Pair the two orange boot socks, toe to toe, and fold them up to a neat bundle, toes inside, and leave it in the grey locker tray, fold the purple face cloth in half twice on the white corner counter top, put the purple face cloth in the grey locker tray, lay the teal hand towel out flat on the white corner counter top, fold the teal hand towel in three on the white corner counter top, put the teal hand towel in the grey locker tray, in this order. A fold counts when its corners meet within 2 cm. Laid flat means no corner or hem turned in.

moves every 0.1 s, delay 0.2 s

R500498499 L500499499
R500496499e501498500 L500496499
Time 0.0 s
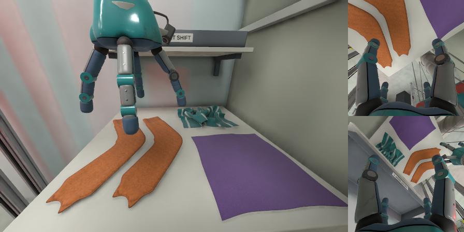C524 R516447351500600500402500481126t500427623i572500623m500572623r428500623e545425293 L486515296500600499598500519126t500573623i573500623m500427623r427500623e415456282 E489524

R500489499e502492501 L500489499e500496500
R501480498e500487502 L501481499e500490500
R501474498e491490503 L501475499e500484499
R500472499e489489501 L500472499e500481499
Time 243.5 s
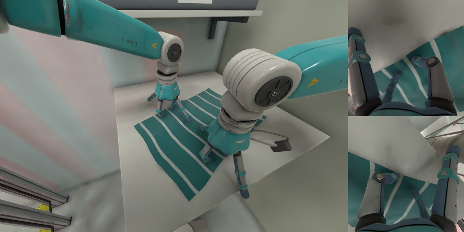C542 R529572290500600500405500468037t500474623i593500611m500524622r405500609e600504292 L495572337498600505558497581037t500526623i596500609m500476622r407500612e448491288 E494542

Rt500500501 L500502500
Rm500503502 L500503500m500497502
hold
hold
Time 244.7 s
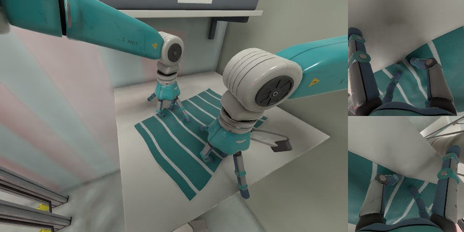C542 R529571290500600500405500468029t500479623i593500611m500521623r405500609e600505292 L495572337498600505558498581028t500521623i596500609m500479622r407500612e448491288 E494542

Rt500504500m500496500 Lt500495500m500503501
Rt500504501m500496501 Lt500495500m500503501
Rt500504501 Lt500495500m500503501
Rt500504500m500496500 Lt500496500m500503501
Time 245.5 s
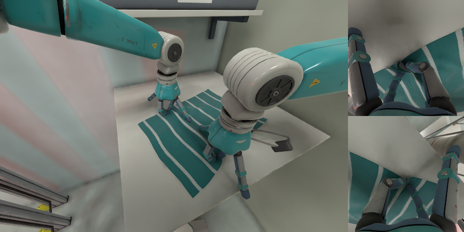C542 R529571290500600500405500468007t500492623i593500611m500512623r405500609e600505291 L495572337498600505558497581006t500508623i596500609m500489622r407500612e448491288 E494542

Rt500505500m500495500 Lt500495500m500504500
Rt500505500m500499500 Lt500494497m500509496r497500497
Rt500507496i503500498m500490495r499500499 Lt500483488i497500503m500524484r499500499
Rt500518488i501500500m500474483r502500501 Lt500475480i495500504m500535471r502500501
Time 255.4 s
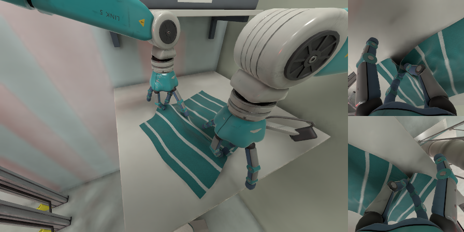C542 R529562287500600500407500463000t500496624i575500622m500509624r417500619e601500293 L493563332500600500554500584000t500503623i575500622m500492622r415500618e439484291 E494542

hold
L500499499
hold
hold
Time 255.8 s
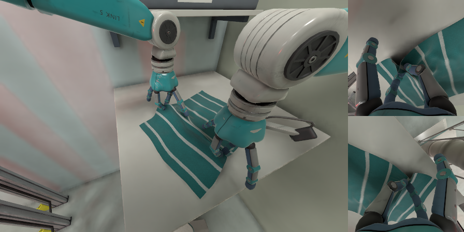C542 R529562287500600500407500463000t500496624i575500622m500509624r417500619e601500293 L493563332500600500554500584000t500503623i575500622m500492622r415500618e439484291 E494542

hold
hold
hold
hold
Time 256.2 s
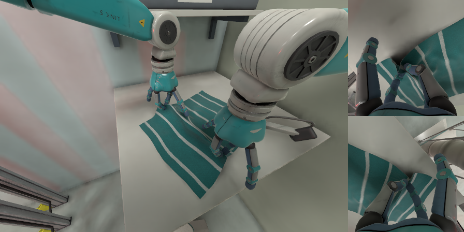C542 R529562287500600500407500463000t500496624i575500622m500509624r417500619e601500293 L493563332500600500554500584000t500503623i575500622m500492622r415500618e439485291 E494542

hold
hold
hold
hold
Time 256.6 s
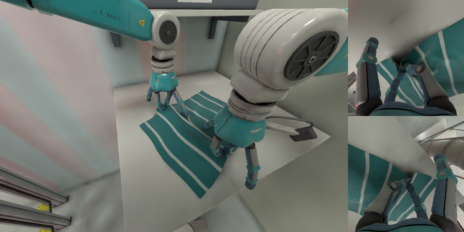C542 R529562287500600500407500463000t500496624i575500622m500509624r417500619e601500293 L493563332500600500554500584000t500503623i575500622m500492622r415500618e439485291 E494542

hold
hold
hold
hold
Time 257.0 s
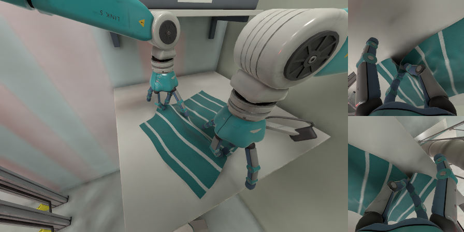C542 R529562287500600500407500463000t500496624i575500622m500509624r417500619e601500293 L493563332500600500554500584000t500503623i575500622m500492622r415500618e439484291 E494542

hold
hold
hold
hold
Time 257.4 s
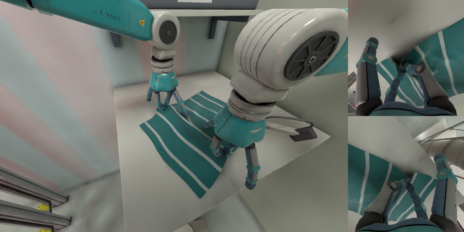C542 R529562287500600500407500463000t500496624i575500622m500509624r417500619e601500293 L493563332500600500554500584000t500503623i575500622m500492622r415500618e439484291 E494542

hold
hold
hold
hold
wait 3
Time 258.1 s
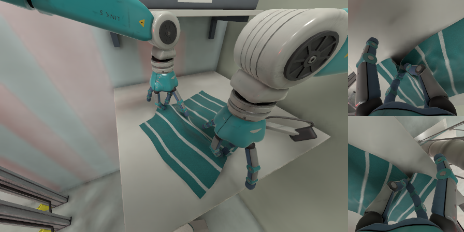C542 R529562287500600500407500463000t500496624i575500622m500509624r417500619e601500293 L493563332500600500554500584000t500503623i575500622m500492622r415500618e439485291 E494542

hold
hold
hold
hold
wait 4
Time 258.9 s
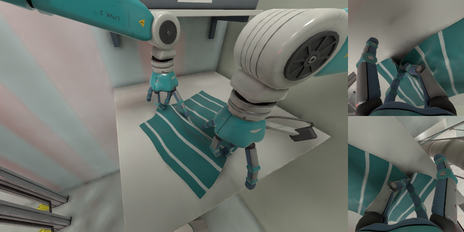C542 R529562287500600500407500463000t500496624i575500622m500509624r417500619e601500293 L493563332500600500554500584000t500503623i575500622m500492622r415500618e439485291 E494542

hold
hold
hold
hold
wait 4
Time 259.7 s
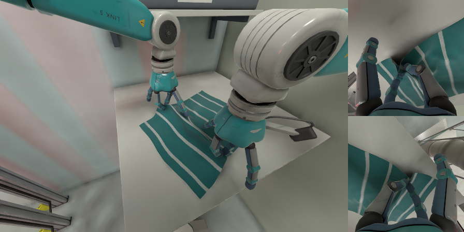C542 R529562287500600500407500463000t500496624i575500622m500509624r417500619e601500293 L493563332500600500554500584000t500503623i575500622m500492622r415500618e439485291 E494542

R502482502500490500500 L490483486500490500500
R504466506500479500500 L480466473500480499500
R505458509500475500500 L474457468500475499500
R505459510500474500500 L475457467500474500500
R505458516500473500500 L479457470500473500500
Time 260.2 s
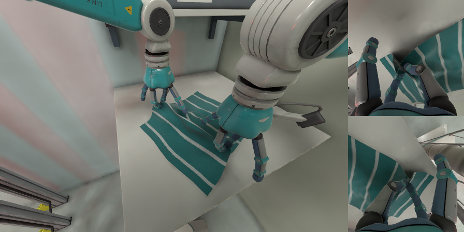C542 R530555288500600500413500450000t500496624i575500622m500509624r417500619e602495295 L489556327500600500541500591000t500503623i575500622m500492622r415500618e429479292 E494542

R504457523499473500500 L482458473499472500500
R502457530499473499500 L484459478499471500500
R500458534500472499500 L487460481499471500500e481473493
R498459537500473500500e496470505 L490459486499473500500e486472494
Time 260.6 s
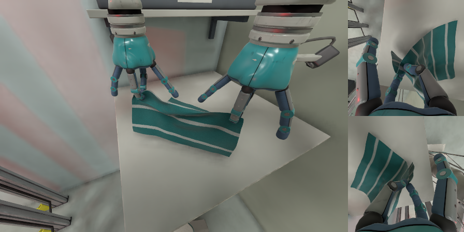C542 R532537296500600500439500421000t500496624i575500622m500509623r417500619e605481298 L480538314500600501503499600000t500503622i575500622m500492622r415500618e413467291 E494542

R496460539500475500500 L492459489499476500500
R496466534500478500500 L496465490500479500500
R497477523500482500500 L499476487500482500500
R501497500501489500500 L503497478500488500500
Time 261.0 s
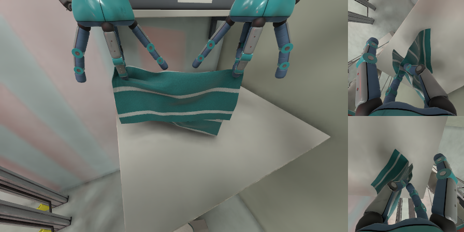C542 R532520312500600500474500403000t500496624i575500622m500509623r417500619e603468300 L475522308500600500464500593000t500503622i575500622m500492622r415500618e407456288 E494542

R505517477 L507517469
R508528466500499500500 L508528464
R509529464 L509529464
R509529464 L508529464
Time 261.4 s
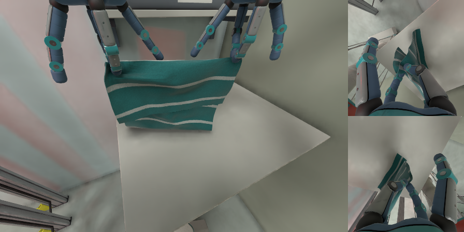C542 R532519313500600500492500400000t500496624i575500622m500509623r417500619e603468300 L476520300500600500448500585000t500503622i575500622m500492622r415500618e406454287 E494542

R508528464 L509528464
R508528464 L509528464
R508527465 L508527465
R505517477 L505518477
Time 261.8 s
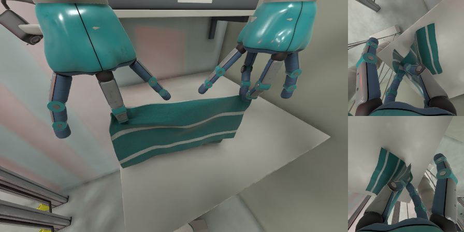C542 R535531298500600500492500400000t500496624i575500622m500509623r417500619e608475297 L479533284500600500448500585000t500503622i575500622m500492622r415500618e410461290 E494542

R502506491
hold
hold
hold
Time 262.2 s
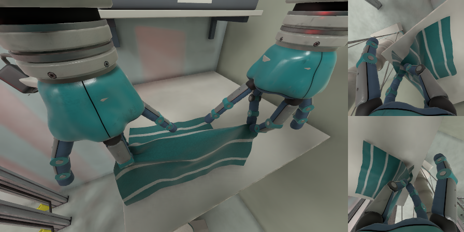C542 R538539289500600500492500400000t500496624i575500622m500509623r417500619e610481295 L482541275500600500448500585000t500503622i575500622m500492622r415500618e414467291 E494542

R500498499
hold
hold
hold
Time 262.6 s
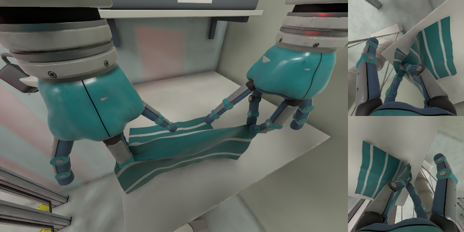C542 R538539289500600500492500400000t500496624i575500622m500509623r417500619e610481295 L482541275500600500448500585000t500503622i575500622m500492622r415500618e414467291 E494542

hold
hold
hold
hold
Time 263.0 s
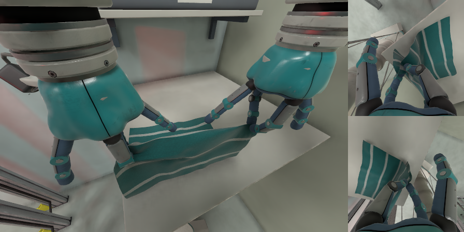C542 R538539289500600500492500400000t500496624i575500622m500509623r417500619e610481295 L482541275500600500448500585000t500503622i575500622m500492622r415500618e414467291 E494542

hold
hold
hold
hold
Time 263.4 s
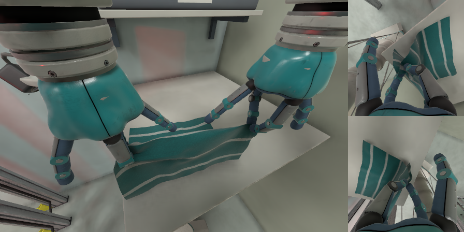C542 R538539289500600500492500400000t500496624i575500622m500509623r417500619e610481295 L482541275500600500448500585000t500503622i575500622m500492622r415500618e414467291 E494542

hold
hold
hold
hold
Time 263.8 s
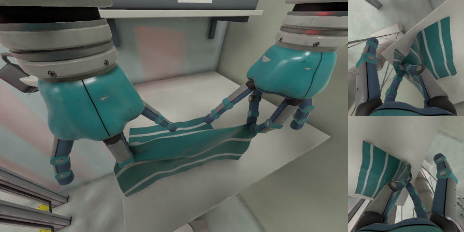C542 R538539289500600500492500400000t500496624i575500622m500509623r417500619e610481295 L482541275500600500448500585000t500503622i575500622m500492622r415500618e414467291 E494542

hold
hold
hold
hold
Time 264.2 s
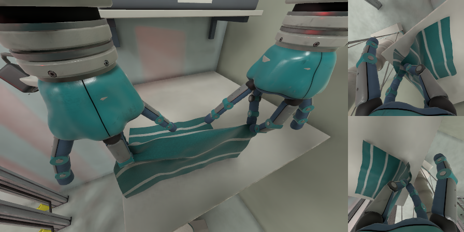C542 R538539289500600500492500400000t500496624i575500622m500509623r417500619e610481295 L482541275500600500448500585000t500503622i575500622m500492622r415500618e414467291 E494542

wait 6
R496504516 L495503517500501500500
R492509533500501500500 L490509535e487501496
R490515540 L489515542e489503497
R491519539 L490519540
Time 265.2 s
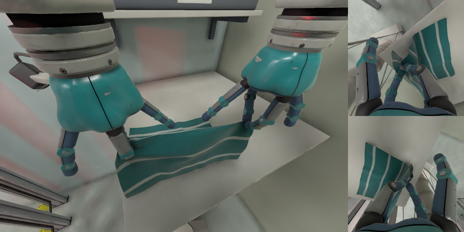C542 R536541294500600500491500400000t500496624i575500622m500509623r417500619e609481296 L480542280500600500449500586000t500503622i575500622m500492622r415500618e413467291 E494542

R493522534 L492522534
R493521530e486507504 L493521530
R494523525 L494523526
R495523524 L494523524
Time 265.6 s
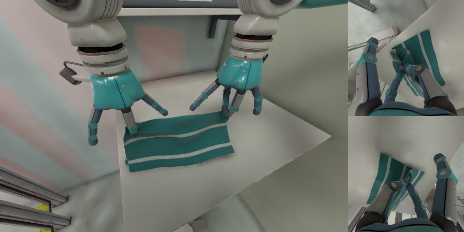C542 R532549309500600499491499400000t500496624i575500622m500509623r417500619e604484298 L476550296500600500449500586000t500503622i575500622m500492622r415500618e409470290 E494542

R496524523 L495523523
R495523523 L494523523
R495523522 L494524522
R496522520 L495522521
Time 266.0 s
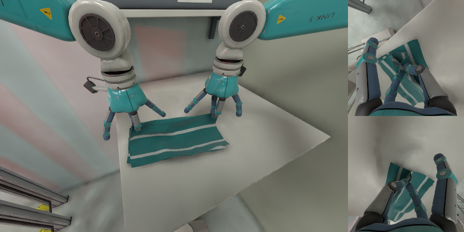C542 R530560320500600499491499400000t500496624i575500622m500509623r417500619e598489299 L474561307500600500449500586000t500503622i575500622m500492622r415500618e410477289 E494542

R498513512 L497513513
R499503504
hold
hold
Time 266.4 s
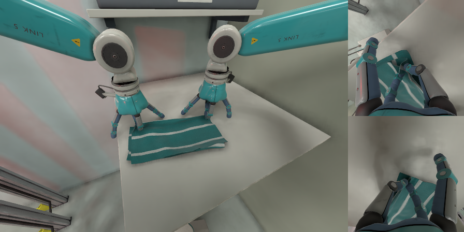C543 R528568327500600499491499400000t500496624i575500622m500509623r417500619e593494299 L472569314500600500449500586000t500503622i575500622m500492622r415500618e413483289 E494542

hold
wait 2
R502486489 L502487488
R504474479 L504475478
R505469474 L505470473
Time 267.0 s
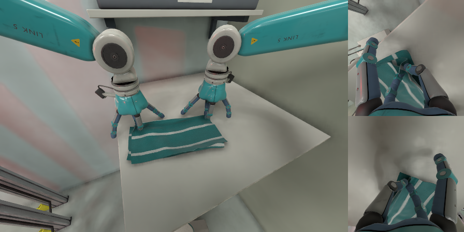C542 R528568327500600500491500400000t500496624i575500622m500509623r417500619e593494299 L472569314500600500449500586000t500503622i575500622m500492622r415500618e413483289 E494542

R505470472 L505471473
R504472472 L505473473
R504473472 L505474472
R505473471 L505475470
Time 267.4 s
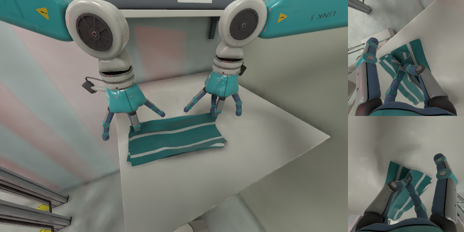C542 R530556318500600500491500400000t500496624i575500622m500509623r417500619e599488299 L474558304500600500449500586000t500503622i575500622m500492622r415500618e409476289 E494542

R505474469 L505476468e501484501
R504478468500500500500 L506479467
R505481467 L506482466
R506484465 L506486464
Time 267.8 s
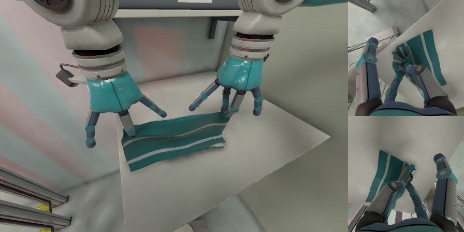C542 R532546305500600500491500400000t500496624i575500622m500509623r417500619e604483298 L476548292500600500449500586000t500503622i575500622m500492622r415500618e408470289 E494542

R505487467 L506489465
R503493479 L504493478
R501497492 L502497492
hold
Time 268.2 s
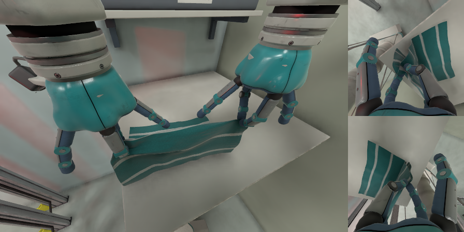C542 R535539291500600500491500400000t500496624i575500622m500509623r417500619e607482297 L479542277500600500449500586000t500503622i575500622m500492622r415500618e411467290 E494542

hold
hold
hold
hold
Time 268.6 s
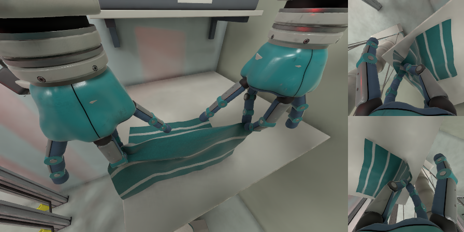C542 R535539289500600500491500400000t500496624i575500622m500509623r417500619e607482297 L479542275500600500449500586000t500503622i575500622m500492622r415500618e412467290 E494542

hold
hold
hold
hold
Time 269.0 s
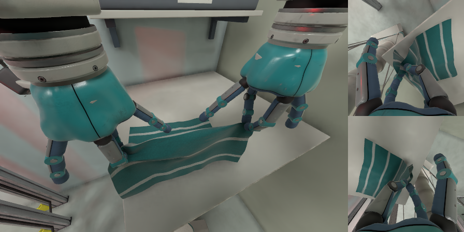C542 R535539289500600500491500400000t500496624i575500622m500509623r417500619e607482297 L479542275500600500449500586000t500503622i575500622m500492622r415500618e412467290 E494542

hold
hold
hold
hold
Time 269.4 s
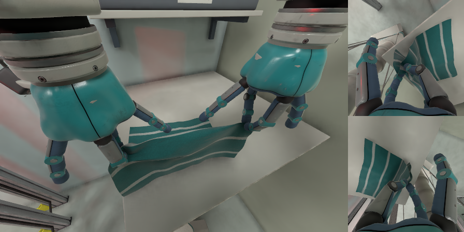C542 R535539289500600500491500400000t500496624i575500622m500509623r417500619e607482297 L479542275500600500449500586000t500503622i575500622m500492622r415500618e411467290 E494542

hold
hold
hold
hold
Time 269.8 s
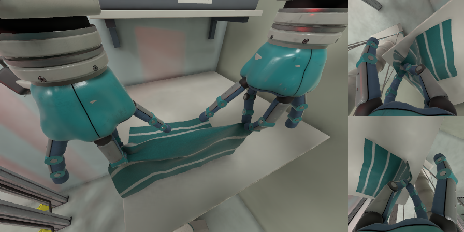C542 R535539289500600500491500400000t500496624i575500622m500509623r417500619e607482297 L479542275500600500449500586000t500503622i575500622m500492622r415500618e411467290 E494542

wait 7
R500500501 L499500501
R498503512 L497508512
R495508524e494499503 L494516525
R493512531 L492519532
R493514532 L492517533e495506498
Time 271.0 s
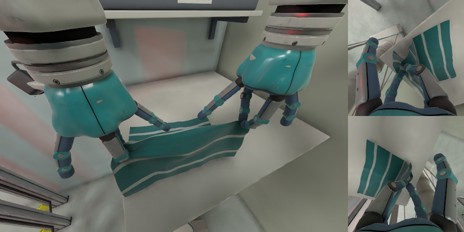C542 R534540293500600500491500400000t500496624i575500622m500509623r417500619e607482297 L478544279500600500449500586000t500503622i575500622m500492622r415500618e411468290 E494542

R494516531 L493516532
R494518530 L493516531
R494520527 L493516526
R495520523 L494515521
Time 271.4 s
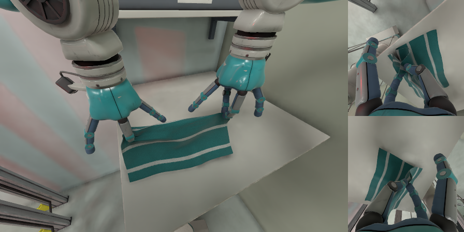C542 R531547307500600500491500400000t500496624i575500622m500509623r417500619e603483298 L475552293500600500449500586000t500503622i575500622m500492622r415500618e408471289 E494542

R496520521 L496516518
R496520520 L496516518
R495521520 L496517518
R496521520 L495516518
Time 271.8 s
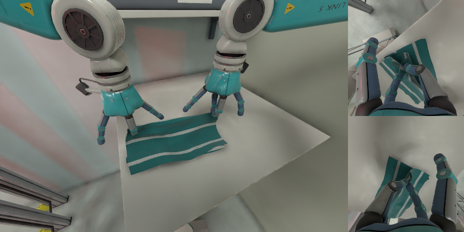C542 R529556317500600500491500400000t500496624i575500622m500509623r417500619e599488299 L473560303500600500449500586000t500503622i575500622m500492622r415500618e408476289 E494542

R496521519 L495517517
R496519518 L496515516
R498511511 L498509510
hold
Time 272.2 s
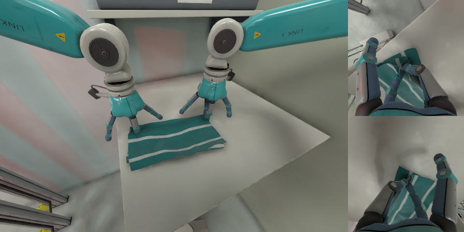C542 R527566326500600500491500400000t500496624i575500622m500509623r417500619e593493300 L471568311500600500449500586000t500503622i575500622m500492622r415500618e410481288 E494542

hold
hold
R500499500
hold
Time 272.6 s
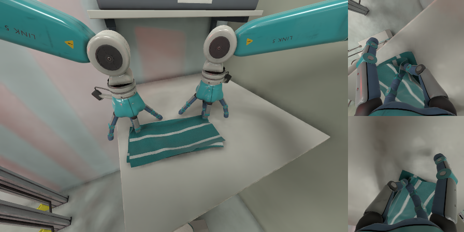C542 R526568328500600500491500400000t500496624i575500622m500509623r417500619e591494300 L471569313500600500449500586000t500503622i575500622m500492622r415500618e411483288 E494542

hold
R503486488 L502487490
R505474477 L504476482
R506469473 L505472478
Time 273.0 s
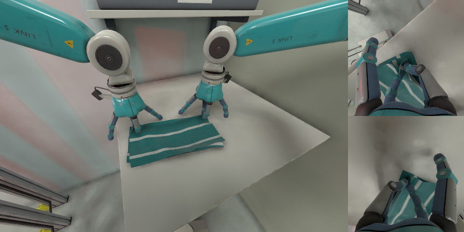C542 R526568328500600500491500400000t500496624i575500622m500509623r417500619e591494300 L471569312500600500449500586000t500503622i575500622m500492622r415500618e411483288 E494542

R507471472 L506473477e498482502
R507472471 L506474477
R507473470 L506475476
R507474469 L506477474
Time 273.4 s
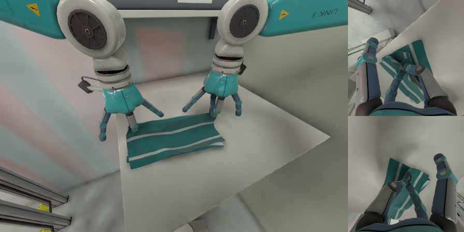C542 R529555316500600501491501400000t500496624i575500622m500509623r417500619e598489299 L473557303500600500449500586000t500503622i575500622m500492622r415500618e408476289 E494542

R507476468 L506478473
R507477467 L507479472
R507479469 L506481474
R504487480 L504488483
